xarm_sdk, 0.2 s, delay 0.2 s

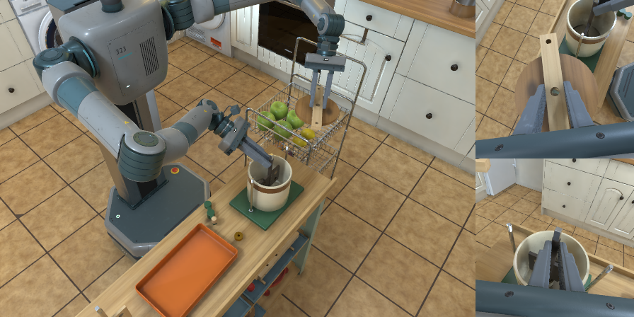R 620 80 199, 81 25 -53, 29 -96 1, 13. L 634 344 282, 24 -42 -87, -87 -50 0, 32. Base. Camera 1048 -582 1090, -43 51 -75, 77 64 0
right.set_servo_cartesian([619.8, 80.3, 198.6, 179.4, -58.0, 17.6])
right.set_gripper_position(83)
left.set_servo_cartesian([634.0, 343.7, 282.0, 179.9, -29.0, -60.3])
left.set_gripper_position(211)
base.move(0.0, 0.0, 0.0)

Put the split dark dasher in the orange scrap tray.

right.set_servo_cartesian([620.0, 80.0, 212.5, 179.9, -57.8, 17.1])
right.set_gripper_position(1)
left.set_servo_cartesian([633.9, 343.9, 282.6, 180.0, -29.1, -60.3])
left.set_gripper_position(0)
base.move(0.1, -0.1, 0.0)
